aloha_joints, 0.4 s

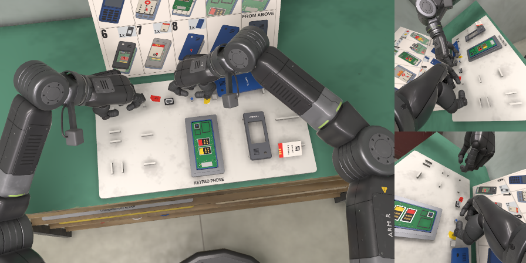R joints 95 16 -73 62 100 -70 -30, 609 14 32, -7 3 -100, 27 96 1, 5, tips 17 32 106, 18 61 108, 7 43 74, -10 40 66, -21 39 60. L joints 85 38 -48 82 94 -89 -34, 571 170 85, 0 0 -100, -26 96 0, 8, tips 18 -30 107, 18 -63 108, 7 -43 74, -10 -41 66, -21 -39 60. Torso joints 172. Base. Camera 250 44 892, 30 -3 -95, -13 -99 -1
[1.479, 0.655, -0.845, 1.427, 1.635, -1.554, -0.596, 0.08, 0.018, -0.030, 0.107, 0.018, -0.063, 0.108, 0.007, -0.043, 0.074, -0.010, -0.041, 0.066, -0.021, -0.039, 0.060, 1.650, 0.271, -1.283, 1.085, 1.747, -1.218, -0.532, 0.05, 0.017, 0.032, 0.106, 0.018, 0.061, 0.108, 0.007, 0.043, 0.074, -0.010, 0.040, 0.066, -0.021, 0.039, 0.060, 0.172, 0.000, 0.000, 0.000]

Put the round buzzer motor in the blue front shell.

[1.479, 0.655, -0.845, 1.426, 1.635, -1.554, -0.596, 0.08, 0.018, -0.030, 0.106, 0.018, -0.063, 0.108, 0.006, -0.043, 0.073, -0.010, -0.041, 0.065, -0.021, -0.039, 0.060, 1.628, 0.271, -1.284, 1.082, 1.737, -1.204, -0.544, 0.06, 0.018, 0.032, 0.106, 0.018, 0.061, 0.108, 0.006, 0.043, 0.074, -0.010, 0.040, 0.066, -0.021, 0.039, 0.060, 0.172, 0.000, 0.000, 0.000]
